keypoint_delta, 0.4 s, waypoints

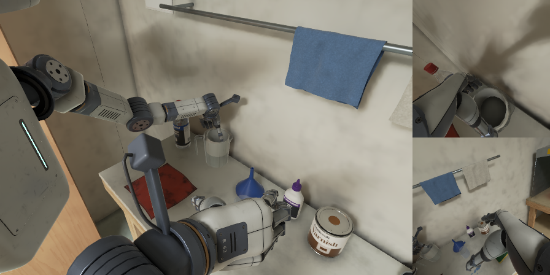R 37 303 250, 2 59 80, 100 -3 0, 96, tips 15 -12 123, 21 106 124, 4 106 125, -13 107 122, -28 104 102. L 29 613 886, 21 98 4, 27 -2 -96, 96, tips 15 22 118, 21 -94 125, 4 -94 126, -13 -91 122, -27 -89 109. Camera 1659, -1 59 81, 100 2 0

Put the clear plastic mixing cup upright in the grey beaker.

R500500500 L502477492t501497501i500482495m500481496r500479496l500479490
